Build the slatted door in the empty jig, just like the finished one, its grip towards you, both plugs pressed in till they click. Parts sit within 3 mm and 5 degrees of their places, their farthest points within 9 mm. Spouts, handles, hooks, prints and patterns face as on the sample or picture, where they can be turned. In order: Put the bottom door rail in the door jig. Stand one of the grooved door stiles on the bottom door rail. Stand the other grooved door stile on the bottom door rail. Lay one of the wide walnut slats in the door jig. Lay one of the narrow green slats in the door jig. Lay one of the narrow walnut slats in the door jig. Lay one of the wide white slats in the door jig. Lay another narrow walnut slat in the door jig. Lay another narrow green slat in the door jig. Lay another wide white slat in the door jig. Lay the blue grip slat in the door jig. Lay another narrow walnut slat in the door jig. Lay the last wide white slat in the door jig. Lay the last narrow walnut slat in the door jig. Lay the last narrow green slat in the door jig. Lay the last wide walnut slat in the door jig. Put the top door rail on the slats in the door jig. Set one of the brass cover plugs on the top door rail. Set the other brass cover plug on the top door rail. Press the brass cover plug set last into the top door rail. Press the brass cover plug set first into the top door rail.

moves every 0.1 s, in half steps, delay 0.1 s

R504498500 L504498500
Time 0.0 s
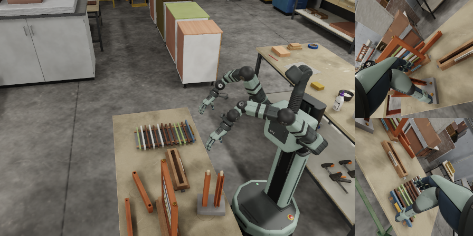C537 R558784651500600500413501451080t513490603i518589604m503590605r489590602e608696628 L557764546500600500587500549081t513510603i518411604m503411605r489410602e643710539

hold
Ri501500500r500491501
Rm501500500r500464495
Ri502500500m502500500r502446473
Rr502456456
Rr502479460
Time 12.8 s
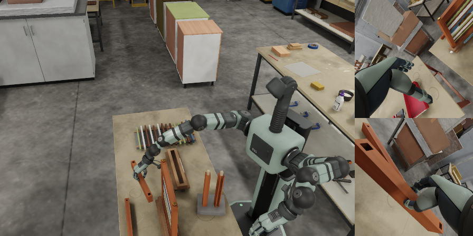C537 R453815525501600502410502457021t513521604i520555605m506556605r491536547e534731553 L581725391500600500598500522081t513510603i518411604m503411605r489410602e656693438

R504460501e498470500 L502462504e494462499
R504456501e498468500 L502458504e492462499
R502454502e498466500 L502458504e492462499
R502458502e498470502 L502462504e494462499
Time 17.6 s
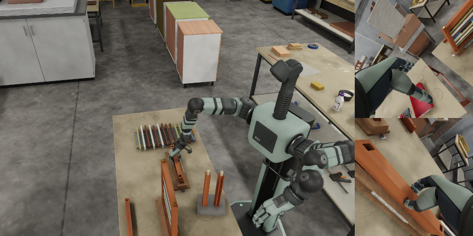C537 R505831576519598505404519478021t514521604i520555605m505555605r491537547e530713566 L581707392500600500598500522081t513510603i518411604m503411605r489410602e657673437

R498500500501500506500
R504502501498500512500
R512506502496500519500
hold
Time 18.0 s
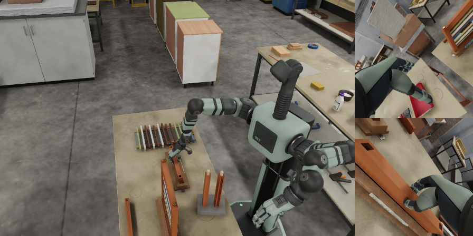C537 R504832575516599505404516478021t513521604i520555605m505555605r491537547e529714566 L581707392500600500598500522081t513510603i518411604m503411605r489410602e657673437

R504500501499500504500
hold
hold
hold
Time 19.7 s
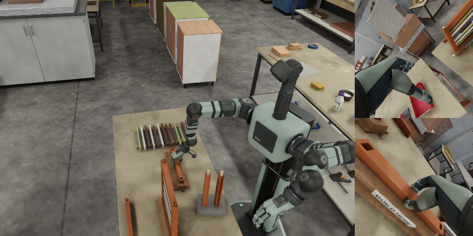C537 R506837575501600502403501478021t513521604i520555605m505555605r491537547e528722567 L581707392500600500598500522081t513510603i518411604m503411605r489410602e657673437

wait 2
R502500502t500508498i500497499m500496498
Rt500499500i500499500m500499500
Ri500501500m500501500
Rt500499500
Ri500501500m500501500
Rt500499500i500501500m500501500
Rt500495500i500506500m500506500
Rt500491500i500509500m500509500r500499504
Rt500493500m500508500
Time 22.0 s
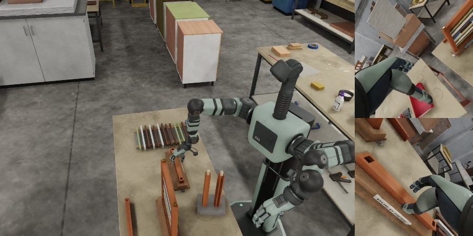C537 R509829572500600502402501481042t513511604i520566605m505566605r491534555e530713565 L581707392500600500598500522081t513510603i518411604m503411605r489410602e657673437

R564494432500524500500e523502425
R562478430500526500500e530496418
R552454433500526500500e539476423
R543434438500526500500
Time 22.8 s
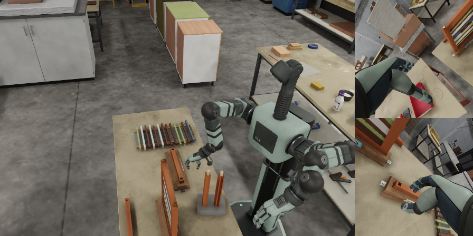C537 R531811545500600502401500514042t513511604i520566605m505566605r491534555e547698537 L581707391500600500598500522081t513510603i518411604m503411605r489410602e657673438

R527420440
R525422438500498500500
R523420439498492500500
R520420437498488498500
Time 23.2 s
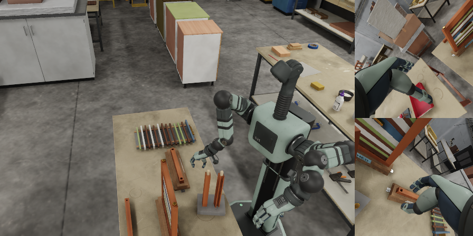C537 R537793532500600503402500517042t513511604i520566605m505566605r491534555e561680537 L581707391500600500598500522081t513510603i518411604m503411605r489410602e657673438

R520422437500486498500 L500498504
R520422437500486498500
R520422437500486500500
R520422437498486500500
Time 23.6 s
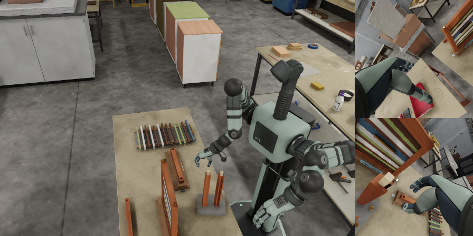C537 R541778519500600503400500509042t513511604i520566605m505566605r491534555e572668544 L581707391500600500598500522081t513510603i518411604m503411605r489410602e657673438

R519434441498488500500e526480515
R517450445500490498500
R510486467500492498500
R504518487e486516482
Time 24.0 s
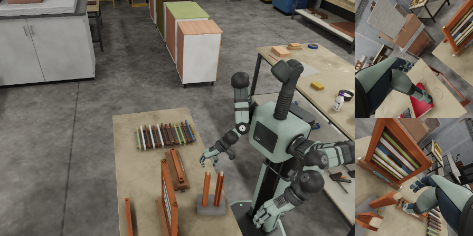C537 R546762504501600502400501499042t513511604i520566605m505566605r491534555e579663547 L582707391500600500598500522081t513510603i518411604m503411605r489410602e657673438

R500522500e480516484
Re491508491
R500500504
hold
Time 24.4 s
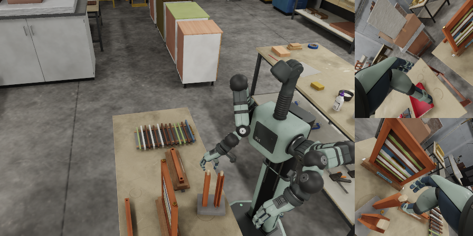C537 R546765501501600502400501497042t513511604i520566605m505566605r491534555e577665545 L581707391500600500598500522081t513510603i518411604m503411605r489410602e657673438

hold
hold
hold
hold
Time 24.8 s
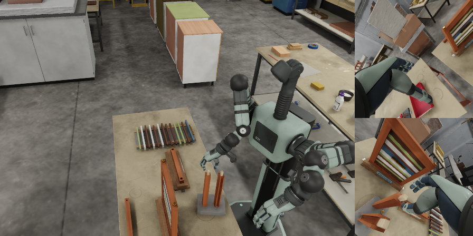C537 R546765501501600502400501497042t513511604i520566605m505566605r491534555e577665545 L582707391500600500598500522081t513510603i518411604m503411605r489410602e657673437

hold
hold
hold
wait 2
R500500504
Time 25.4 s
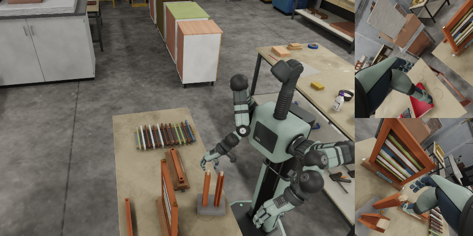C537 R546765501501600502400501497042t513511604i520566605m505566605r491534555e577665545 L581707391500600500598500522081t513510603i518411604m503411605r489410602e657673438

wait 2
R501512506500500502500
R499528506
R499534504
R498536502
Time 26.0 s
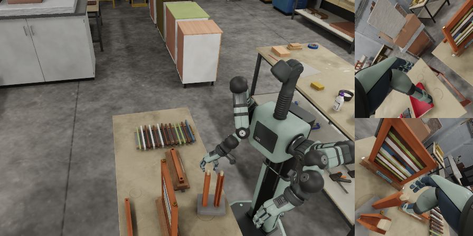C537 R546769502500600502400500497042t513511604i520566605m505566605r491534555e577666543 L581707391500600500598500522081t513510603i518411604m503411605r489410602e657673438

R499536504
R500538504
R500538504
R500536504500500502500e477534477
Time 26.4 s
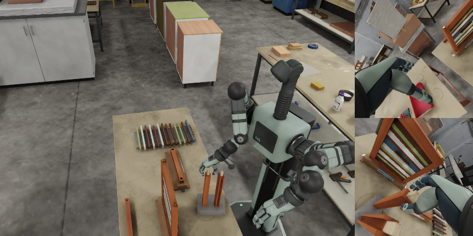C537 R545778502500600502400500497042t513511604i520566605m505566605r491534555e574671537 L581707391500600500598500522081t513510603i518411604m503411605r489410602e657673438

R500534504e466536482
R500530502e474530485
R500516502
R500504504500500500500
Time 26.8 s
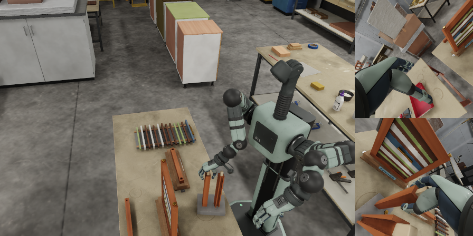C537 R545785502500600503400500496042t513511604i520566605m505566605r491534555e569677533 L581707391500600500598500522081t513510603i518411604m503411605r489410602e657673438

R502498504
Rt500502500i500498500m500498500
Rt500506500i500495500m500495500
Rt500509500i500491500m500491500
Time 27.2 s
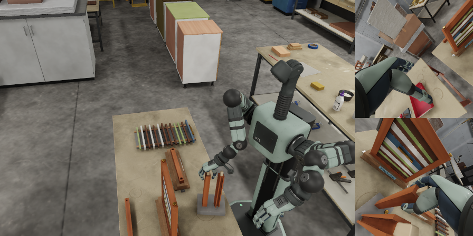C537 R546785502500600503400500496040t513512604i520565605m505565605r491534555e569678533 L581707391500600500598500522081t513510603i518411604m503411605r489410602e657673438

Rt500511500i500489500m500489500
Rt500501500i499499500m500499500
Rt500506499i499497499m500497499r500500499
Rt501512497i499495498m500495498r500500497
Rt501516496i499491498m500492497
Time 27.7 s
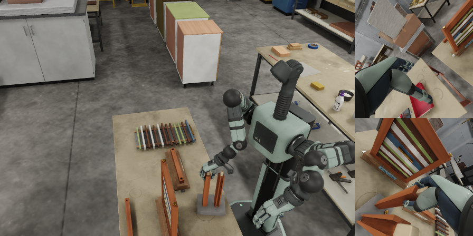C537 R546785502500600503400500496026t513520605i520558605m505558606r491534555e569678533 L581707391500600500598500522081t513510603i518411604m503411605r489410602e657673438

hold
Rm499493497r500500498
Rm499493498r500500498
Rr500500498
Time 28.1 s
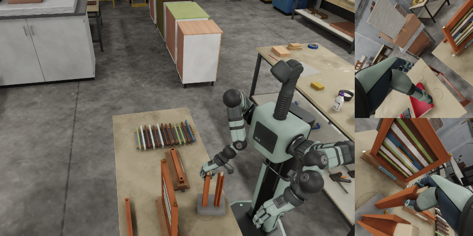C537 R546785502500600503400500496021t513522604i520556605m505556605r491534552e569678533 L581707391500600500598500522081t513510603i518411604m503411605r489410602e657673438

Rr500500498
R500494504
R500476504r500501498
R500454504
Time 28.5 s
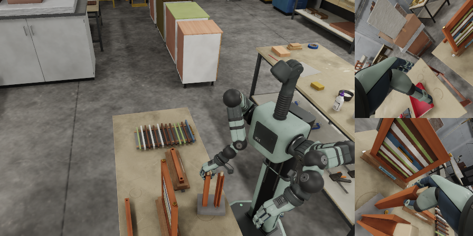C537 R546785502500600503400500496021t513522604i519556605m505556605r491534550e569678533 L581707391500600500598500522081t513510603i518411604m503411605r489410602e657673438

R497440510
R489438524500498500500r500501498
R473458546500492498500
R456480564500490498500
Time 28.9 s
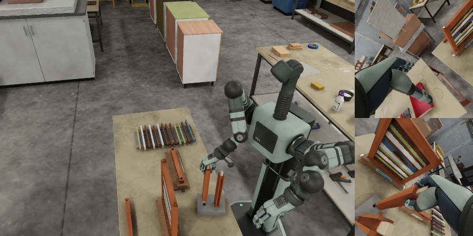C537 R544773504499600503400500496021t513522604i519556605m505556605r491535548e571670542 L581707391500600500598500522081t513510603i518411604m503411605r489410602e657673438

R442490570498494498500
R436488572
R436482570
R436476568
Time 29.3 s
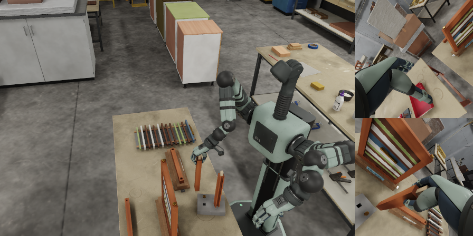C537 R532770518501600502400502491021t513522604i519556605m505556605r491536547e562666559 L581707391500600500598500522081t513510603i518411604m503411605r489410602e657673438

R442464570500494502500
R451454575502486502500e490500616
R459462576500482500500e495510622
R465480573500482500500e497520605
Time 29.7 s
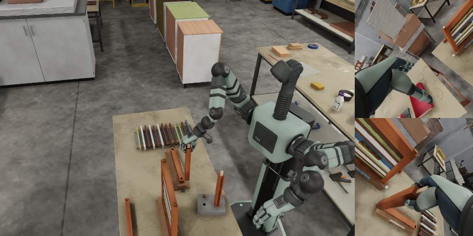C537 R519762532501600502401501486021t513522604i519556605m505556605r491536547e558665581 L581707391500600500598500522081t513510603i518411604m503411605r489410602e657673438

R476508549500488502500
R489530526500494502500
R497534508502498500500
R500526500
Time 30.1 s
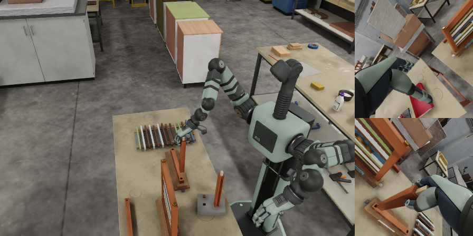C537 R513763544501600502403501477021t513522604i519556605m505556605r491536547e556670597 L581706392500600500598500522081t513510603i518411604m503411605r489410602e657673438

R502514502
hold
hold
R502496502
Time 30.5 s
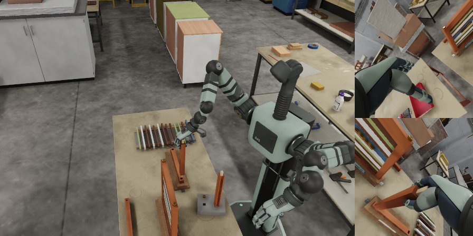C537 R513767543501600503403502477021t513522604i519556605m505556605r491536547e554671596 L581707391500600500598500522081t513510603i518411604m503411605r489410602e657673438

hold
hold
hold
hold
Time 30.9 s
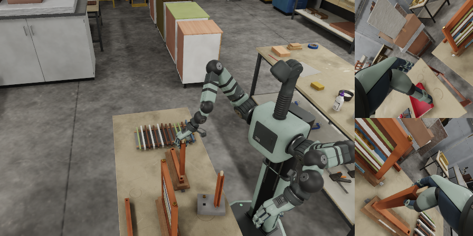C537 R513767543501600502403502477021t513522604i519556605m505556605r491536547e554671596 L581707392500600500598500522081t513510603i518411604m503411605r489410602e657673438

hold
hold
hold
hold
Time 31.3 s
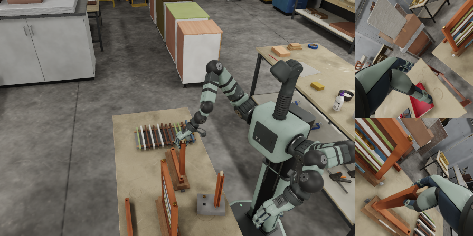C537 R513767543501600502403502477021t513522604i519556605m505556605r491536547e554671596 L581707392500600500598500522081t513510603i518411604m503411605r489410602e657673438

hold
hold
R502498500
hold
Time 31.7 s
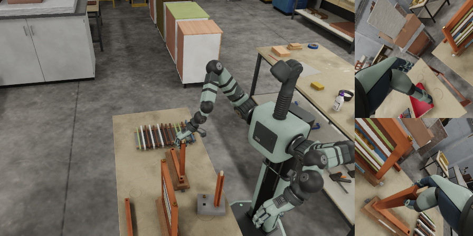C537 R513767543501600502403502477021t513522604i519556605m505556605r491536547e554671596 L581707391500600500598500522081t513510603i518411604m503411605r489410602e657673438

hold
hold
R500502502
R500504502
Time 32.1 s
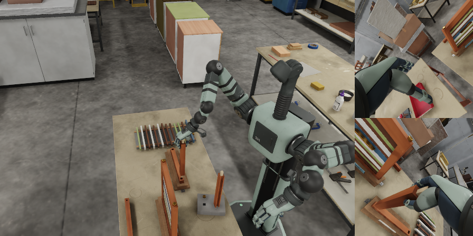C537 R513767543501600502403502477021t513522604i519556605m505556605r491536547e554671595 L581707391500600500598500522081t513510603i518411604m503411605r489410602e657673438

R500504500
R500506498
R500508498
R500508500
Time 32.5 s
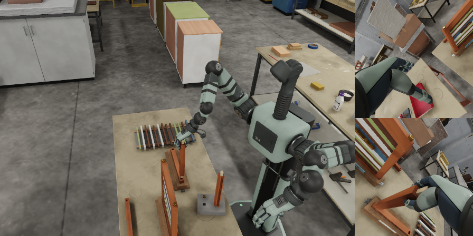C537 R513769543501600502403502477021t513522604i519556605m505556605r491536547e553672594 L581707392500600500598500522081t513510603i518411604m503411605r489410602e657673438

R500506502
R502506502
R502508502
R502508502
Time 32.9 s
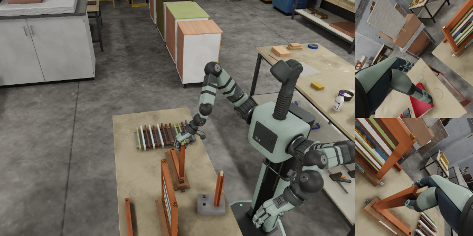C537 R513771542501600502403502477021t513522604i519556605m505556605r491536547e552672593 L581707391500600500598500522081t513510603i518411604m503411605r489410602e657673438

hold
hold
hold
hold
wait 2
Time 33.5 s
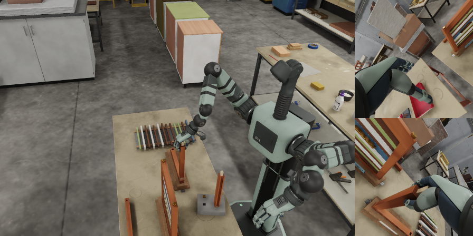C537 R513771542501600502403502477021t513522604i519556605m505556605r491536547e551673593 L581707391500600500598500522081t513510603i518411604m503411605r489410602e657673438

hold
R505504505498500500500t501523492i499488496m500489496r500500501
R507508507498500502500t503532486i498483494m500485493
R507512507498498502500t503533485m500484493
R505518507t504533485i498482494m499483493
R503522508r500500499
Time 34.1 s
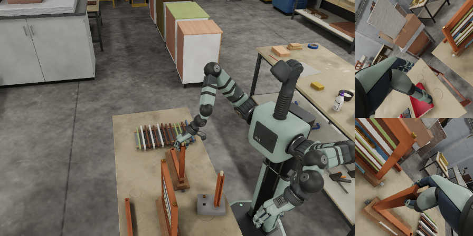C537 R513772543500600501403500476020t512523604i520555605m506556605r491536548e551673594 L581707391500600500598500522081t513510603i518411604m503411605r489410602e657673438

R503526508
R503532508
R501536508501502496500
R501534508
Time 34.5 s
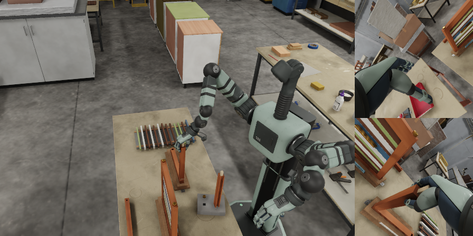C537 R513774543499600500403499476019t512523604i520555605m505556605r491536547e549675593 L582707391500600500598500522081t513510603i518411604m503411605r489410602e657673437

R503532508501500496500
R503526508
hold
hold
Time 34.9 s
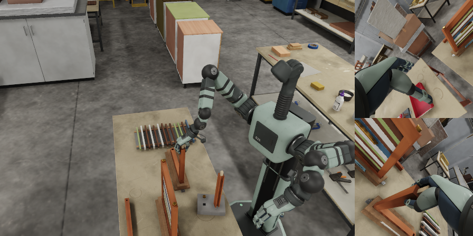C537 R513778543500600500403500476019t512523604i520555605m505556605r491536547e547677592 L582707391500600500598500522081t513510603i518411604m503411605r489410602e657673437

hold
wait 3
R505512505502502498500t505528488i497484494m500486494
R504508503500504500500t504524491i498486496m500488496
R502506502500506500500t504522492i498488496m500489496
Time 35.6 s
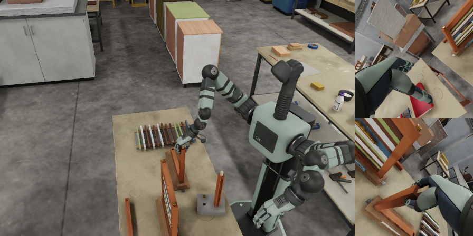C537 R513778543500600501403500477020t512523604i519555605m506556605r491536547e547676592 L582707391500600500598500522081t513510603i518411604m503411605r489410602e657673438

R502504500500506500500t503516496i499491498m499492498
R504504501t501506499i499497499m499497499
Rt500501500i500501500m499500500
R502504504t500500499m500501500
